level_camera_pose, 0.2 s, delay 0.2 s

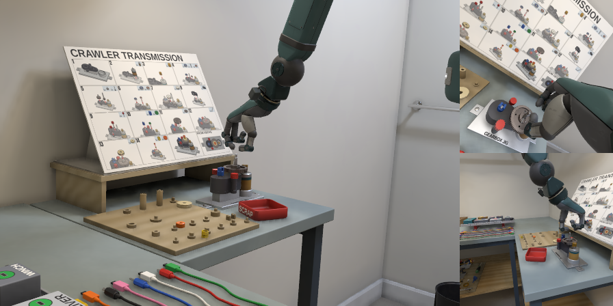R 28 217 1292, -8 100 -6, -66 -1 75, 9, tips 17 30 106, 18 64 108, 6 44 74. Base. Camera 336, 1 17 99, 100 -5 0
R507554573492600494434499575009t500500500i500500500m500500500 B500500500

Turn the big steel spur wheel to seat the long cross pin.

R506561572487599490441500581007t500501500i500497500m500500501
